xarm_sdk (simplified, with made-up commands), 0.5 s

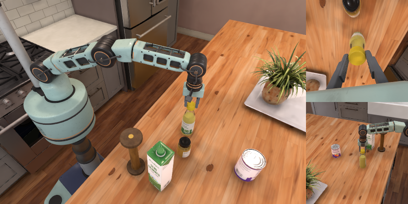R 342 -686 199, 1 -2 -100, -47 88 -2, 39. Camera -242 -965 858, 53 47 -71, 65 -76 -2
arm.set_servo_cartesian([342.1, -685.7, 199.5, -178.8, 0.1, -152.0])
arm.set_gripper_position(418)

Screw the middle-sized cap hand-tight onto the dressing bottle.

arm.set_servo_cartesian([341.2, -685.3, 165.9, -179.9, -0.1, -196.1])
arm.set_gripper_position(3)
